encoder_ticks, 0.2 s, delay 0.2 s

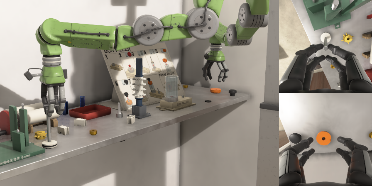R joints 43 28 19 51 139 120 103, 471 -560 76, 0 0 -100, 99 -12 0, 63, tips 18 -40 146, 18 40 146, -18 39 146, -18 -40 147. L joints 41 15 56 24 141 117 -103, 475 541 120, 0 1 -100, 92 -39 0, 10, tips 18 13 147, 18 -13 147, -18 -8 147, -18 8 147. Torso joints 838. Base. Camera -594 1458 466, 60 -77 -20, -79 -61 0
2538,2364,2261,2624,3632,3415,3216,63,18,-40,146,18,40,146,-18,39,146,-18,-40,147,2516,2215,2690,2321,3651,3374,875,10,18,13,147,18,-13,147,-18,-8,147,-18,8,147,838,0,0,2048

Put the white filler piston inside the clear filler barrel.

2538,2364,2261,2625,3632,3416,3216,64,18,-40,146,18,40,146,-18,39,146,-18,-41,147,2516,2214,2691,2321,3651,3374,875,0,18,-6,137,18,14,134,-18,16,133,-18,-16,133,838,0,0,2048
